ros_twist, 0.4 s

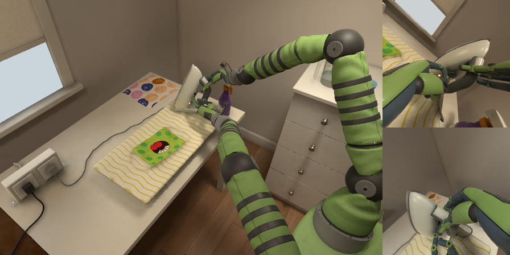R 774 -441 249, 64 37 -67, 42 -90 -10, 26, tips 15 23 147, 23 65 145, 6 64 145. L 743 -442 172, 40 -87 -29, -90 -43 3, 0, tips 35 -91 108, 31 -120 143, 6 -30 68. Camera 225 456 1012, 41 -59 -70, -82 -57 1

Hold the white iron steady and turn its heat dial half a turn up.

right_twist: {linear: {x: 0.013, y: 0.001, z: 0.000}, angular: {x: 0.00, y: 0.00, z: 0.00}}
right_gripper: {position: 0.011}
right_thumb: {thumb_x: 0.000, thumb_y: 0.000, thumb_z: 0.000}
right_index: {index_x: 0.000, index_y: 0.000, index_z: 0.000}
right_middle: {middle_x: 0.000, middle_y: 0.000, middle_z: 0.000}
left_twist: {linear: {x: 0.006, y: 0.003, z: 0.008}, angular: {x: 0.00, y: 0.00, z: 0.00}}
left_gripper: {position: 0.000}
left_thumb: {thumb_x: 0.000, thumb_y: 0.000, thumb_z: 0.000}
left_index: {index_x: -0.003, index_y: 0.003, index_z: 0.000}
left_middle: {middle_x: 0.000, middle_y: 0.000, middle_z: 0.000}
